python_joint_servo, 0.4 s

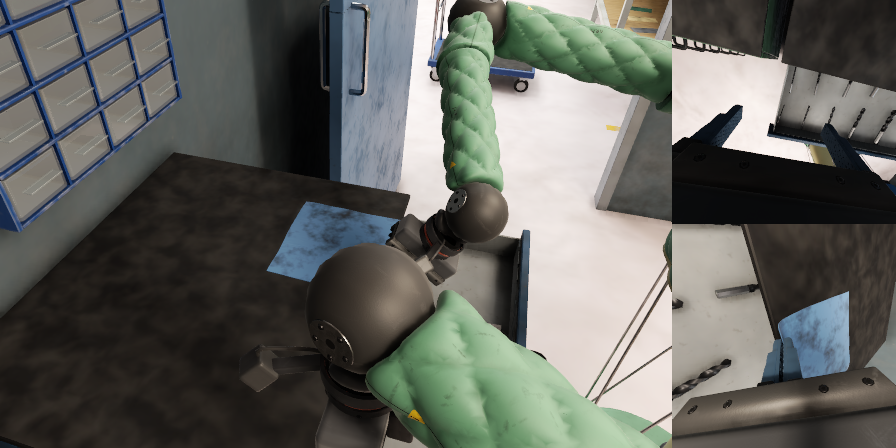R joints 101 6 -102 110 60 -86 18, 673 229 120, 60 0 -80, 80 0 60, 2. L joints 139 83 -123 107 99 -104 23, 614 627 274, 0 0 -100, 0 -100 0, 110. Torso joints 653. Camera 565 870 755, 23 -74 -63, -96 -29 1
right.servo_j([1.763, 0.100, -1.778, 1.912, 1.049, -1.501, 0.309])
right.gripper.move(0.002)
left.servo_j([2.426, 1.456, -2.143, 1.868, 1.732, -1.807, 0.404])
left.gripper.move(0.110)
torso.move(0.653)

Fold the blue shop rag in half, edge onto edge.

right.servo_j([1.697, 0.132, -1.633, 1.712, 1.504, -1.506, 0.012])
right.gripper.move(0.001)
left.servo_j([2.427, 1.457, -2.141, 1.868, 1.732, -1.810, 0.403])
torso.move(0.651)
